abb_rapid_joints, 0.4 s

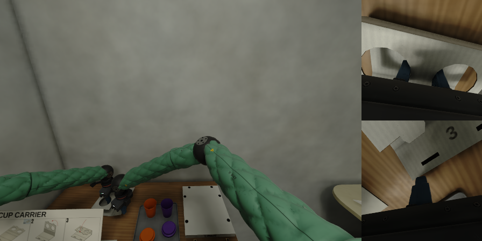R joints 88 -1 -121 74 -84 57 -162, 782 220 812, 3 4 -100, 83 -55 0, 0. L joints 83 39 -113 75 92 -62 113, 896 327 794, 0 0 -100, 97 -24 0, 34. Torso joints 762. Base. Camera 160 -9 1564, 93 -15 -32, -16 -99 1
T_ROB_R: MoveAbsJ [88.2,-1.1,-120.8,74.2,-84.3,56.8,-161.9], vmax, fine, tool0;
T_ROB_R: g_MoveTo 0.0;
T_ROB_L: MoveAbsJ [83.4,38.9,-113.4,74.7,91.7,-61.7,112.9], vmax, fine, tool0;
T_ROB_L: g_MoveTo 34.4;
Set_torso [762.1];
Set_base [0.0,0.0,0.0];

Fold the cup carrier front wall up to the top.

T_ROB_R: MoveAbsJ [89.5,2.5,-120.8,81.1,-93.8,44.9,-153.9], vmax, fine, tool0;
T_ROB_R: g_MoveTo 0.4;
T_ROB_L: MoveAbsJ [83.1,38.8,-113.4,74.6,91.8,-61.5,113.3], vmax, fine, tool0;
T_ROB_L: g_MoveTo 20.5;
Set_base [0.0,-0.1,0.0];
